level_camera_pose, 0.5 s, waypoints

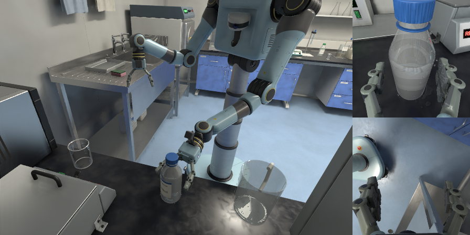R -180 380 963, 4 97 -22, -98 0 -18, 104. L 1 486 423, -52 31 -79, -83 1 55, 88. Camera 557, 2 51 86, 100 -4 0
R455595491504597478402500482104 L500622356448531421417501555088

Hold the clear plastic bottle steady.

L499622354448532421417501555088
